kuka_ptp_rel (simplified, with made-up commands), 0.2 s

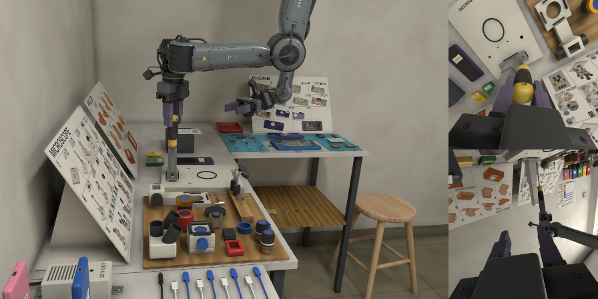R joints 21 35 -110 60 57 40 -120, 313 -114 190, 42 91 -6, -91 42 0, 46. L joints 1 -6 24 93 -72 -94 -148, 389 273 218, 1 -3 -100, 27 96 -3, 32. Torso joints 699. Base. Camera -113 1353 515, 28 -91 -31, -95 -31 5

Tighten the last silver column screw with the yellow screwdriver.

L: PTP_REL {A1 -0.79, A2 -1.32, A3 0.68, A4 1.96, A5 4.28, A6 -0.58, A7 6.20}
L: GRIP(22.4)
